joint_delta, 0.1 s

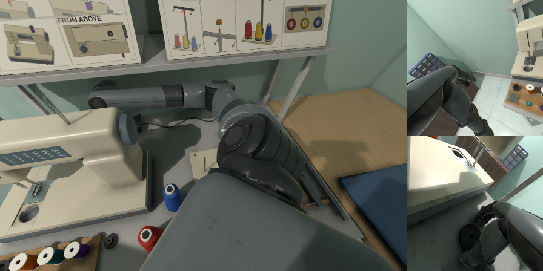R joints 41 60 -41 101 85 -60 -23, 602 -186 16, 0 -1 -100, 49 87 -1, 69, tips 17 4 124, 27 90 125, 6 90 124, -13 40 67. L joints -9 83 58 127 -87 99 -145, 359 299 319, 6 -4 -100, -100 -7 -5, 96, tips 17 13 122, 29 -106 123, 6 -107 125, -18 -107 121. Torso joints 535. Base. Head -60 50. Camera 88 -67 505, 32 -55 -77, -87 -50 0

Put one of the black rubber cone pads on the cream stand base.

R500499499499499500501501t500500500i500500500m500501500r500500500 B500500500 E501500
